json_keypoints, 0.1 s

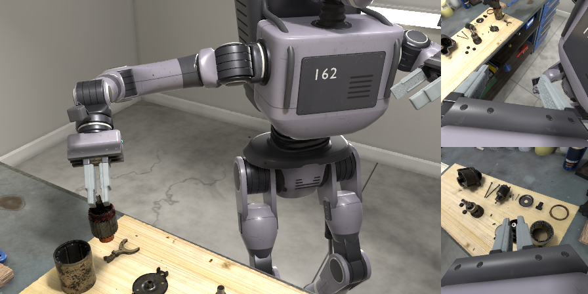R 391 -596 189, 77 -4 -63, -8 -100 -4, 14. L 347 38 309, -8 -79 -61, -95 25 -20, 94. Camera 1074 -551 662, -84 22 -49, 25 97 1
{"right": {"points": [297.9, -591.9, 264.7, 392.1, -579.8, 189.5, 389.5, -613.2, 188.3]}, "left": {"points": [356.8, 132.9, 381.5, 293.1, 52.4, 297.2, 400.9, 23.5, 320.3]}}

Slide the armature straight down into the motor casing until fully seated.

{"right": {"points": [299.1, -618.7, 265.9, 393.4, -611.1, 191.4, 391.8, -631.0, 190.1]}, "left": {"points": [356.5, 133.3, 381.5, 292.8, 52.8, 297.2, 400.6, 24.0, 320.4]}}
